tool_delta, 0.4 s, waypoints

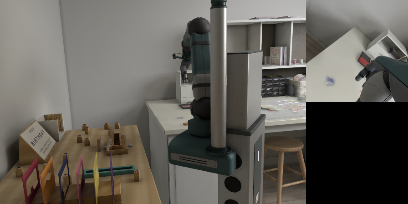R 185 202 1658, 4 99 -11, -6 11 99, 43, tips 15 5 125, 15 82 125, 6 44 75. Base. Camera 1204, -1 19 98, 100 4 0

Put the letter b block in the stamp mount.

R604447518511494472480t500516500i500489500m500499501 B500500500
